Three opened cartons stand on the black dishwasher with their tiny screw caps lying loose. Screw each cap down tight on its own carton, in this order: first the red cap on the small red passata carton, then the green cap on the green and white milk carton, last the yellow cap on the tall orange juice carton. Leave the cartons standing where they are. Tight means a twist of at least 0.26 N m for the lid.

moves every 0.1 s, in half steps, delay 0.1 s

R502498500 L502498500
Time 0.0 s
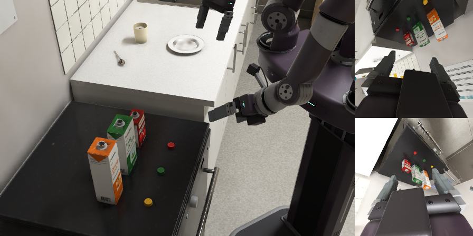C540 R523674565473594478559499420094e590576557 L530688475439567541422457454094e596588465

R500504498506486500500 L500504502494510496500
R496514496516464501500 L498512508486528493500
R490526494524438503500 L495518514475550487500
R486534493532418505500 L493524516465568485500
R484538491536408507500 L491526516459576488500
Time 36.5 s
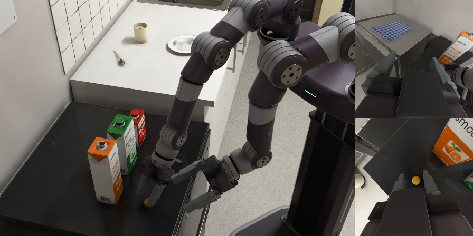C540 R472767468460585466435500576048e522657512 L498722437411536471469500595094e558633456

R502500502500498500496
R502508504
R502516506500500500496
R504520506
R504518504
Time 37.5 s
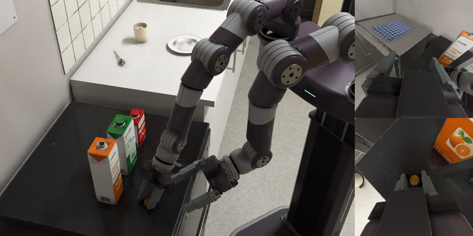C540 R472772469460585466435500576037e522663513 L498722437411536471469500595094e558633456

R502498500500500500480
hold
hold
hold
hold
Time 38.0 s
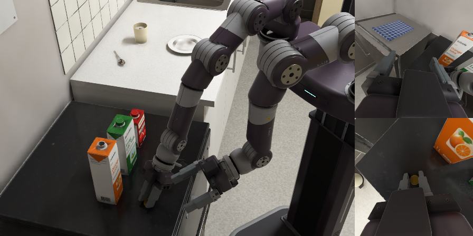C540 R472772469460585466435500576026e522663513 L498722437411536471469500595094e558633456

R498474504
R496446504500502500500
R492418506504504496500
R488402508508504492500
R486392511512502488500
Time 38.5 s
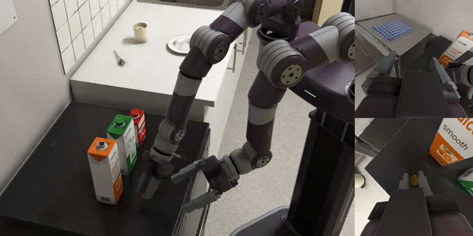C540 R470757470461587468436500577026e521647513 L498722437411536471469500595094e558633456

R486390511512504488500
R486388511508504490500
R484388513506504494500
R480388511502504498500
R471390513496506504500 L500498504
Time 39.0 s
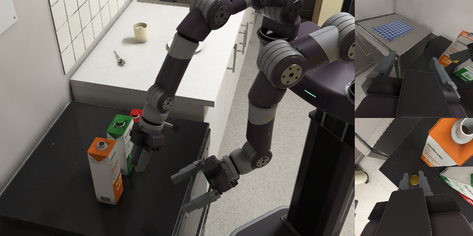C540 R466729473467591474438500579026e522623516 L498722437411536471469500595094e558633456

R453400518489508514500 L487506517502506498500
R441418520485510521500 L471514531502514498500
R451448516489500518500e491480522 L464518540500518498500
R470474507492488510500 L462520542500518498500
R484488505494480508500 L462520544502518498500
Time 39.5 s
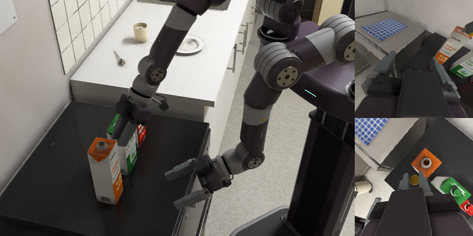C540 R453712476456583466439500579026e522614524 L491726445409537481480500598094e555637459

R488488502492474508500 L456524552502524500500
R486488503492468508500 L445528564500530502500
R484490503492464506500 L435534573500532504500
R482492505490462506500 L431536577500534506500
R482494507490462506500 L429532575500534508500
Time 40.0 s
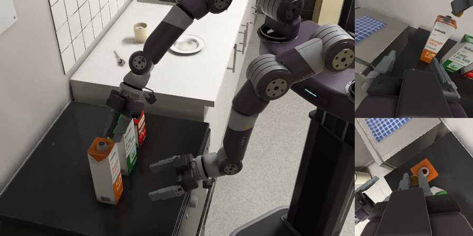C540 R450709477461578451421500562026e524624531 L477734459406535502502499600094e553646462

R482494505490464506500 L431528571500532510500
R484496505490464504500 L438522561500526510500
R486496507490464504500 L446516546500520508500
R486496507490466502500 L455506532500512506500
R488498504492470502500 L469502519
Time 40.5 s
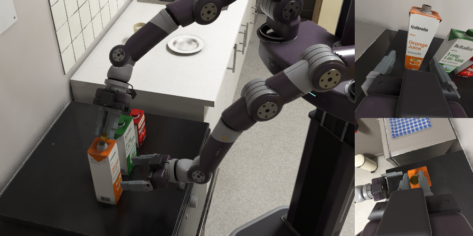C540 R444708478480571432404500529026e516638539 L458741475407528524526500597094e552669467

R492498504494476502500e464526505 L482498509
R496498504496482502500e470516503
R500498502498488500500 L502496500
R502498500
hold
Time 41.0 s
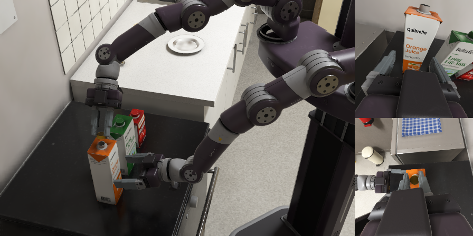C540 R442709479490568428401500514026e510643540 L455741476407528525526500597094e553671468

hold
hold
hold
hold
R508496498 L504496498
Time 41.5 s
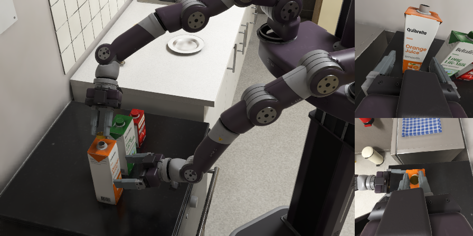C540 R442709479490568428401500515026e510643540 L455741477407528525526500597094e553671468

hold
hold
hold
hold
L498490504
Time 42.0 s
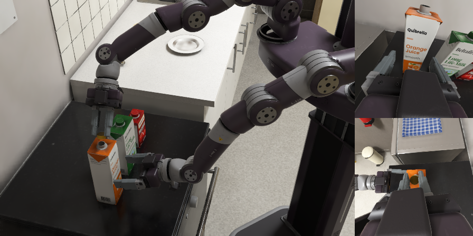C540 R442708479490568428401500515026e510642540 L455741476407528525526500597094e552671468

R504496498e494496496 L490482508500500500497
Re494494496 L478476511
L470476509500500500493
R502498498 L470480509
R502496498 L474480507500500500497
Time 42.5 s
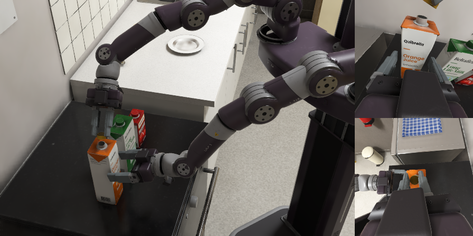C540 R442708478490568428401500515026e509641540 L448736479407528525526500597084e552672470

L484488505
L490490502
R504498498 L498492502
hold
hold
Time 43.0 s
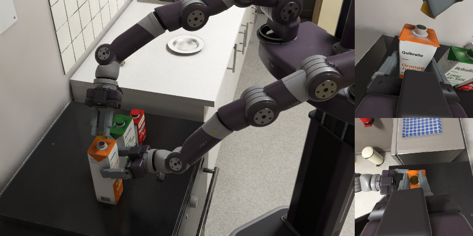C540 R442708478490568428401500514026e509641539 L445735480407528525526500597081e552674471

L504496500500500500493
R504496500
hold
hold
L506496500500500502488
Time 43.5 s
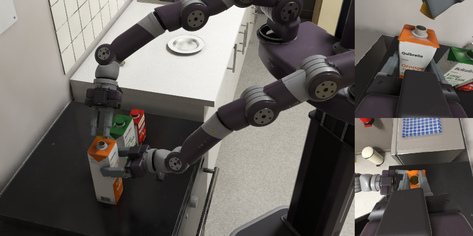C540 R442708478490568428401500515026e509641540 L444735480407528525526500597074e552674471

hold
hold
L504498500
hold
hold
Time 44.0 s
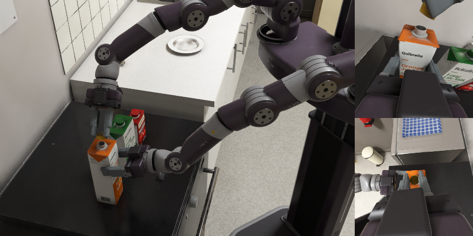C540 R442708478490568428401500515026e509641539 L445735480407527525526500597068e552675471

hold
R502508498
R502518498
R502520498
R504516498
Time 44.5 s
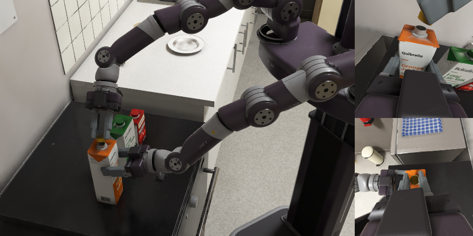C540 R442711478490568428401501514026e509643539 L444735480407528525526500597068e552675471

R504510494e494506494
R504504492e492498492
R502500492508500500500
R502504494516500499500
R502504494526500497500
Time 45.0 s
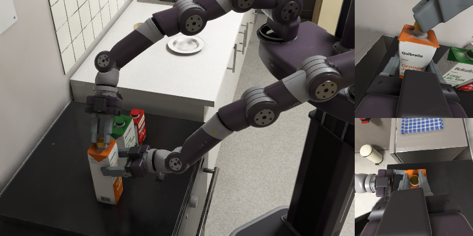C540 R442714476490572432401500514026e508644537 L444735480407528525526500597068e552675471

R502504496530502497500
R502502498526502497500e495500474
R502502500518502499500
R502500502510500500500
hold
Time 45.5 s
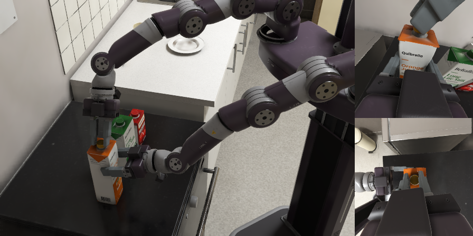C540 R442715476493584447401500514026e507643532 L444735480407527525526500597068e553676471

hold
hold
R502500500502518502500 L506498500
R502500500502538502500
R500500500500556502500
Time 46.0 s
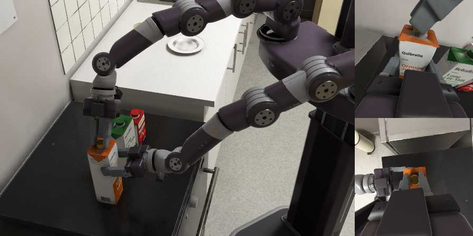C540 R441715476486585449404500527026e509638531 L445735480407527525526500597068e553676471

R498500500500568502500
R498500502500574500500
R498500504500576500500
R498500504502568500500
R500498504500562502500
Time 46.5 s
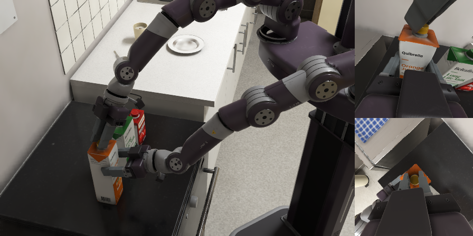C540 R440715477460585466436500576026e514627526 L445735480407527525526500597068e552675471

R498498504500560502500
R498498504500568502500
R498496506500576502500
R498496506500578502500
R498494506500570504500
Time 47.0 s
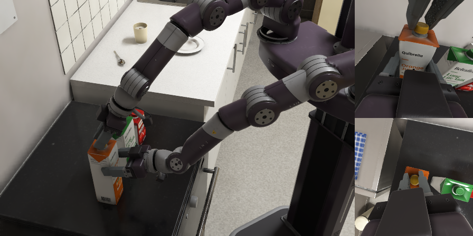C540 R440716478448585495491500600026e519629518 L445735480407527524525500597068e552675471

R498494504500552504500
R500494504498530502515
R500494502498514502500
hold
hold
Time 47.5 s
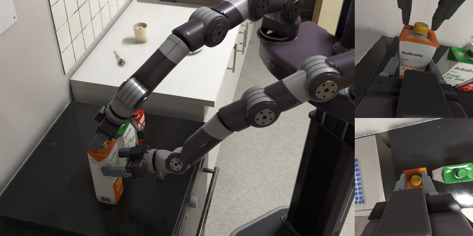C540 R440716479449585513525500597041e520639512 L445735480407527525526500597068e552675471

R502498500500490500500
R502500500502466500500
R502500498502444500500
R504500496500430498500
R506500494500424498500
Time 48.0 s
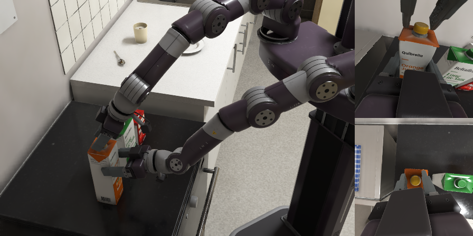C540 R440716478447585498496499600041e520634515 L445735480407527525526500597068e553675471

R508500494500426498500 L502498502500500498500
R506498496498434498500
R506498498498440498500
R506498498500444498500e477502525 L504498500
R506498496500434498500
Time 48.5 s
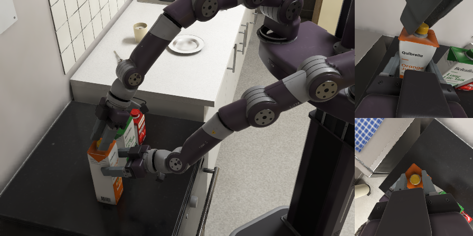C540 R440716477460585467436499577041e514625524 L445735480407528525526500597068e553675471

R508498494498414498500
R510498494498408498500
R508496498498428500500
R508498500498454500476
hold
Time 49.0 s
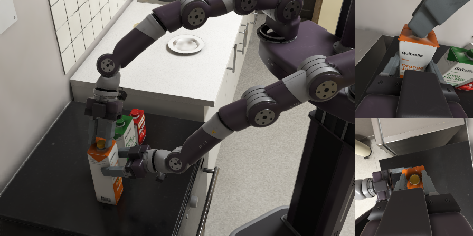C540 R442716476488585449402499522030e507637531 L445735480407528525526500597068e553675471

hold
hold
R502498500498506498500
R500498498498522498500
R500498498500540500500
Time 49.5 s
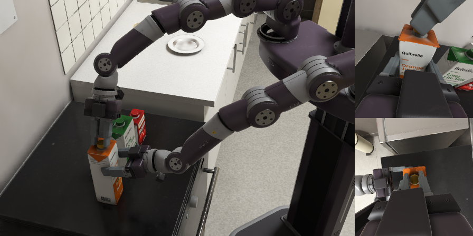C540 R441716476486585449404500527026e508636531 L445735480407528525526500597068e553675471

R500498498500560500500
R498498500498570500500
R498498502498570500500
R498498504500568500500
R498498504500562500500
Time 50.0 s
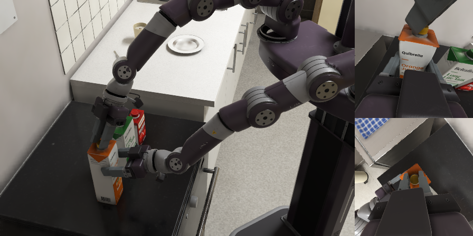C540 R440716477460585466435500576026e514625524 L445735480407527525526500597068e553675471

R498498502498558502500
R498496504498558502500
R498496504500566502500
R498494506500574502500
R498494506498578504500
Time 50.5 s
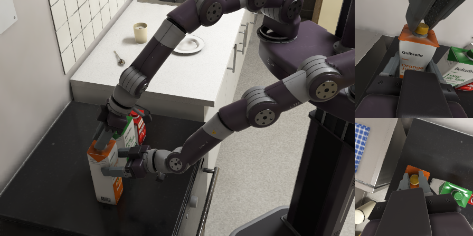C540 R440716478449586490481500598026e517626518 L445735479407527524525500597068e553675471

R498494506498572504500
R500492504500554504500
R500492504500534504515
hold
R504498502498504502500
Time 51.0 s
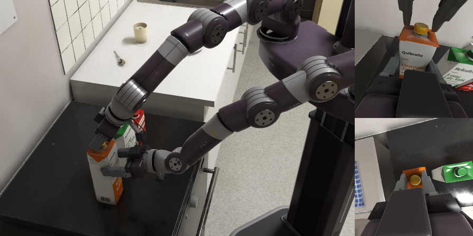C540 R440716479450585516529499596041e519639511 L445735479407527525526500597068e553675471

hold
R502500500500492500500
R502500500502468500500
R502498498500444500500
R504498496500430498500
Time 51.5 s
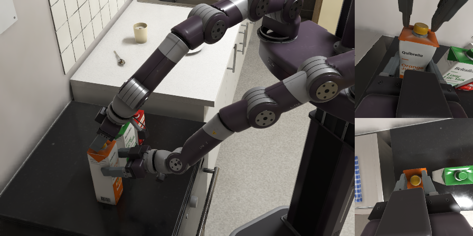C540 R440716478447585504508500600041e519633514 L445735479407527525526500597068e553676471

R506500494500422498500
R508500494500424498500
R506498496500434498500
R506498498500442498500
R506498496500444498500
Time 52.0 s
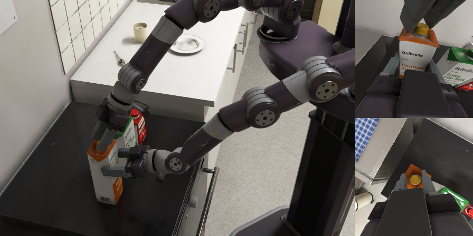C540 R440716477455585473448499585041e515624522 L445735479407528525526500597068e553675471

R506498496498442498500
R508498494498426498500
R508496494498408498500
R508496496498416500500
R508498500498440500476
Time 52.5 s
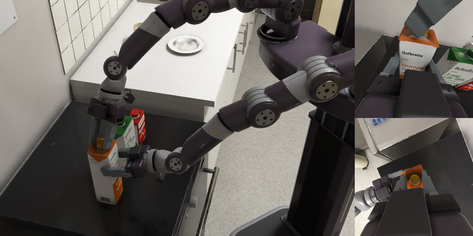C540 R441716476482585451406499534041e508633530 L445735479407528525526500597068e553675471

R508498500498466498500
hold
hold
hold
R504496498498512500500
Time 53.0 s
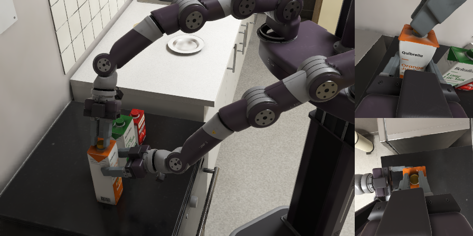C540 R442716476489585448402500520026e507638531 L445735479407528525526500597068e553675471

R502496498498528500500
R500496498498548500500
R498496500498566500500
R498496500498572500500
R500498502500568500500 L504498502
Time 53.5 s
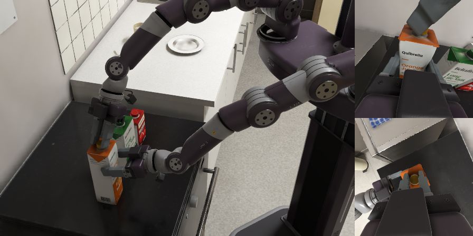C540 R441716477467585459422499562026e512627527 L445735479407527525526500597068e553675471

R500498502500562500500
R498496502498558500500
R498496502498556500500
R498496504498560502500
R498496504498568502500e517522465
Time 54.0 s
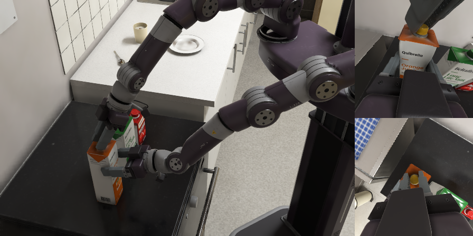C540 R440716477452585479459500591026e515624521 L445735479407527524525500597068e553675471

R498494506498574502500
R498494506498578504500
R500492506498570504500
R500492504498552504500
R502492504498532502500
